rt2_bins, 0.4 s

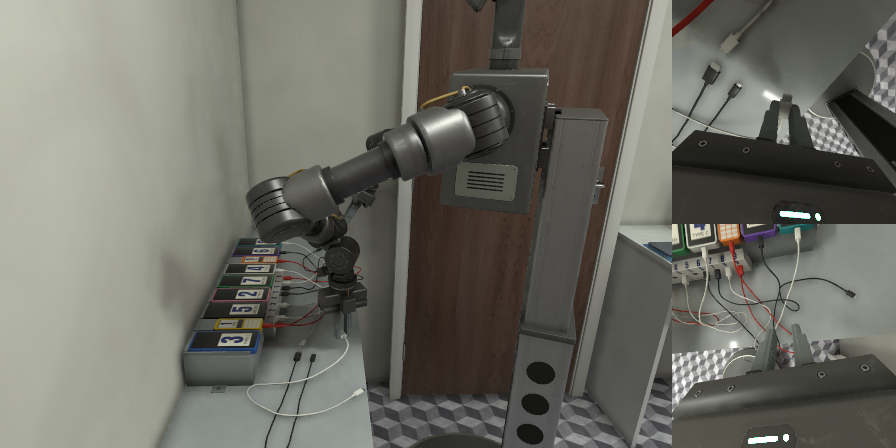R 508 -226 984, 44 25 -86, 50 -87 0, 22. L 341 209 853, 0 0 -100, -71 -71 0, 15. Base. Camera -43 1133 1502, 37 -86 -34, -92 -40 0

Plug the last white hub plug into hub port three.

0 128 128 128 128 128 128 204 146 93 133 128 128 218 255 128 128 128
